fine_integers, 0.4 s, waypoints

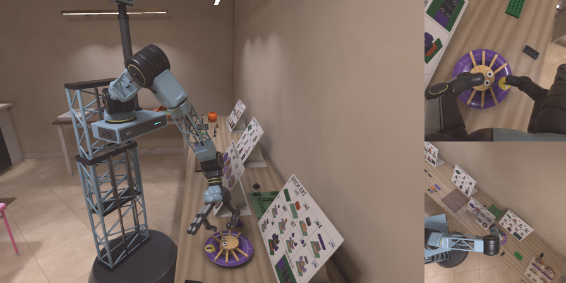R 741 -124 114, 40 -42 -81, -63 -77 9, 40, tips 0 -33 159, 30 124 157, 0 30 160, -30 125 157. Base. Camera 1153 -839 792, -50 80 -34, 85 53 -2
74131,-12418,11431,26055,-8781,7775,3977,0,-3260,15869,3034,12412,15742,0,3047,16018,-3034,12492,15671,0,0,0

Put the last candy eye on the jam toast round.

71575,-10961,16507,26689,-8004,8913,6970,0,-4995,17569,3034,12380,15765,0,4604,17732,-3034,12599,15632,43,-6,9
